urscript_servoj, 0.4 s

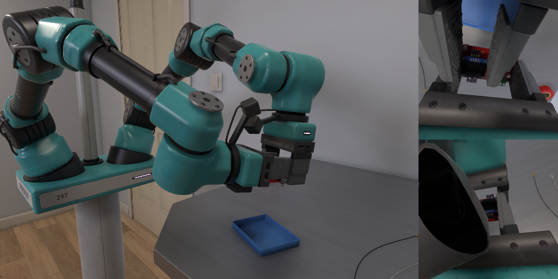R joints -7 60 63 76 54 63, 792 47 128, 29 94 -17, 96 -29 -2, 26. L joints -16 60 57 -14 70 -86, 783 84 104, -4 -10 -99, -95 30 1, 69. Camera 1060 -379 274, -71 67 -19, 69 73 -1
servoj([-0.1284, 1.0469, 1.0978, 1.3277, 0.9401, 1.1056]) # right
rq_move(184) # right
servoj([-0.2739, 1.0389, 0.9955, -0.2389, 1.2248, -1.4960]) # left
rq_move(68) # left

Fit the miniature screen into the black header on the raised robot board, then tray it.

servoj([-0.1265, 1.0523, 1.0977, 1.3308, 0.9407, 1.0983]) # right
rq_move(219) # right
rq_move(103) # left
